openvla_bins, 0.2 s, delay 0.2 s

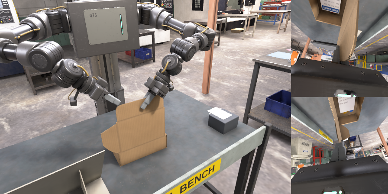R -112 18 751, 67 45 58, -45 -38 81, 0. L -11 36 817, -58 81 4, 45 37 -81, 2. Base. Camera 680, -5 -89 -45

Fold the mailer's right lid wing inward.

116 155 121 133 148 127 1 128 128 128 128 128 128 0 128 128 128
